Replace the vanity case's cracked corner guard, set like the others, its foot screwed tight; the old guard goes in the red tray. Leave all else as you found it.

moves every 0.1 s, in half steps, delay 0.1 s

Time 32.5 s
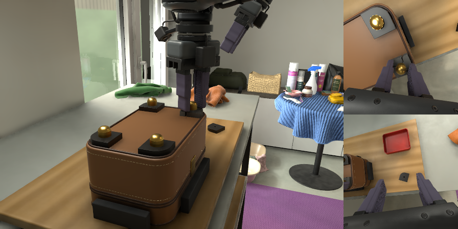C519 R537519441453588504532513594063e627454497 L511542386500600500588500547031e564476327

L498500498500582500500
L500500500500556498500
L500500500500528498500
L498500500500508500500
hold
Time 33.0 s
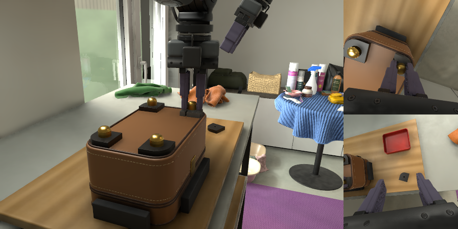C519 R537519441453588504532513594063e627454497 L511542386500600500598500482019e555472325

L498500500500500500491
L498500500500500500491
L498500500500500500491
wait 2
L500500500500454500500e527510508
L500500500500410500500
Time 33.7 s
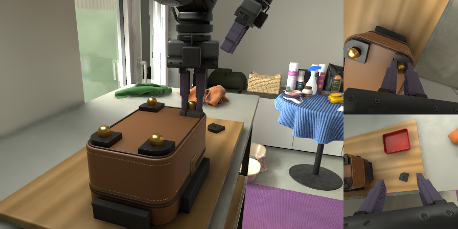C519 R538519441453588504532513594063e627454497 L511542386500600500598500481019e555472325

L500500498500396500500
L500500498500394500500e551520508
L500500498500392500500
L500500498500392500500
L500500498500394500500
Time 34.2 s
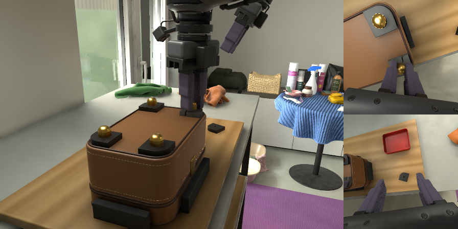C519 R538519441453588504532513594063e627454497 L511542386500600500573500568019e567477327

L500500498500394500500
L500500498500394500500
L500500498500394500500
L500500498500394500500
L500500498500394500500
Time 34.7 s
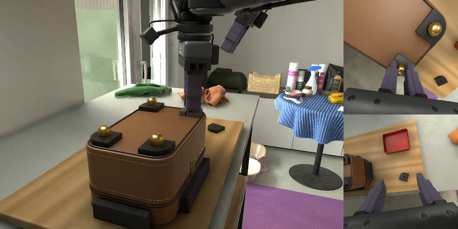C519 R538519441453588504532513594063e627454497 L511542386500600500482500598019e575479327

L500500498500394500500
L500500498500396500500
L500500498500396500500
L500500498500394500500
L500500498500394500500
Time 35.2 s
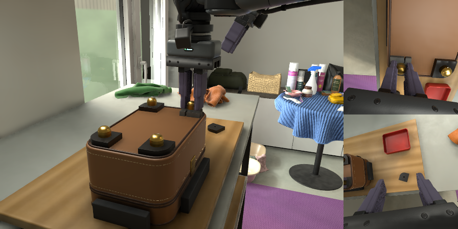C519 R537519441453588504532513594063e627454497 L511542386500600500407500537019e579480326

L500500498500396500500
L500500498500396500500
L500500498500396500500
L500500498500396500500
L500500498500396500500
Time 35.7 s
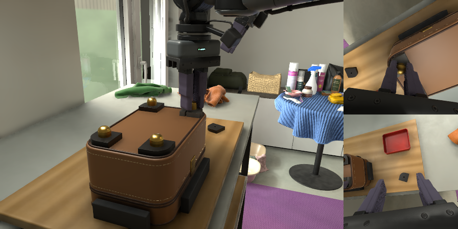C519 R537519441453588504532513594063e627454497 L511542386500600500419500441019e579480327

L500500498500396500500e494496520
L500500498500396500500
L500500498500396500500
L500500498500396500500
L500500498500396500500
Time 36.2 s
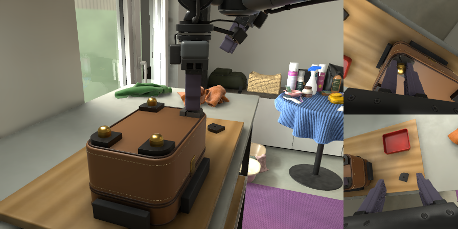C519 R537519441453588504532513594063e627454497 L511542386500600500506500400019e578479332

L500500498500394500500
L500500500500394500500e499496512
L500500500500396500500e500500498
L500500500500396500500e500500500
L500500500500404500513e500500500
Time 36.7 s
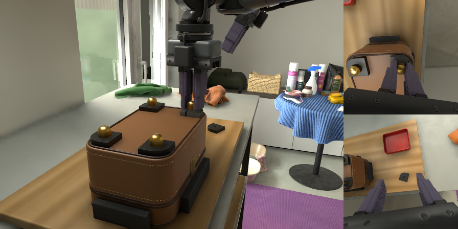C519 R537519441453588504532513594063e627454497 L511542386500600500588500452019e577477337

L500500500500440500500
hold
L500500500500498500500
hold
L500500500500500500500
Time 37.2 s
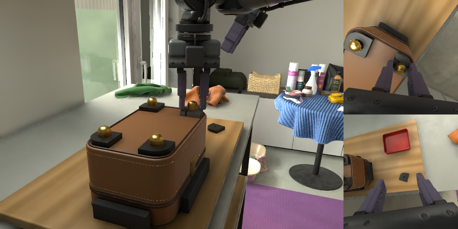C519 R537519441453588504532513594063e627454497 L511542386500600500600500497032e577477337

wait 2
L500500500500546500500
L500500500500592500500
L500500498500608500500
L500500500500608500500
L500500500502608500500
